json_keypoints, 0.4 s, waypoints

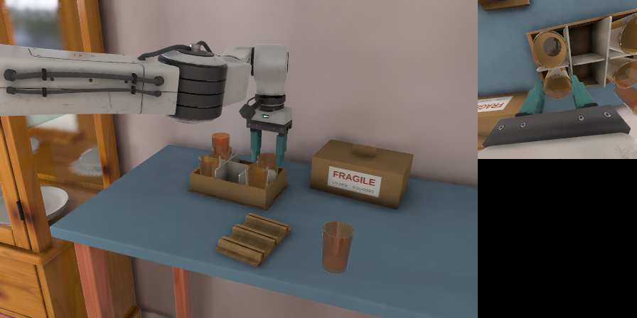R 968 -213 85, 0 0 -100, 2 100 0, 51. Base. Camera 136 -533 461, 83 40 -39, 43 -90 0
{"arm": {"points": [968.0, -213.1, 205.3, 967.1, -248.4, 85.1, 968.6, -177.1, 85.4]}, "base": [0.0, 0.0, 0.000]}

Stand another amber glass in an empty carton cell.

{"arm": {"points": [967.9, -212.7, 202.6, 967.1, -258.7, 82.6, 969.2, -166.4, 82.7]}, "base": [0.7, -0.4, 0.000]}
